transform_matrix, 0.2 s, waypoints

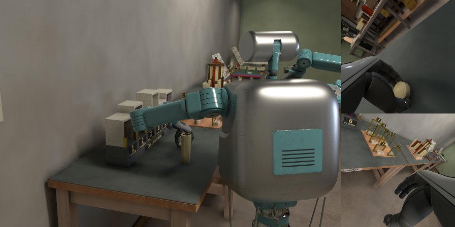R 443 -259 263, -1 -1 -100, 100 -1 -1, 50, tips 15 14 124, 21 80 125, 4 80 125. L 533 236 10, 19 2 -98, -12 99 -1, 36, tips 14 -20 124, 21 -71 125, 4 -72 125. Base. Camera -1158 625 612, 95 -18 -25, -18 -98 1
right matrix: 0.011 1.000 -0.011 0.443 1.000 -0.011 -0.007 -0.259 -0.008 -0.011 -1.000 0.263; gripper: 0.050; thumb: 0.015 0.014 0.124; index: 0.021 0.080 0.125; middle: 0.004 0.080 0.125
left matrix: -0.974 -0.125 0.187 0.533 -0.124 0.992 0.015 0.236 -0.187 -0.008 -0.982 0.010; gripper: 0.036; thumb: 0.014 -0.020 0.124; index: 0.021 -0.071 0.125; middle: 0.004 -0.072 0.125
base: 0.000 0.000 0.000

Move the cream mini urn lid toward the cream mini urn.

right gripper: 0.051; thumb: 0.014 0.014 0.124; index: 0.022 0.079 0.125
left matrix: -0.974 -0.125 0.187 0.533 -0.124 0.992 0.016 0.236 -0.188 -0.008 -0.982 0.010; gripper: 0.021; thumb: 0.016 -0.028 0.123; index: 0.021 -0.066 0.124; middle: 0.004 -0.069 0.124
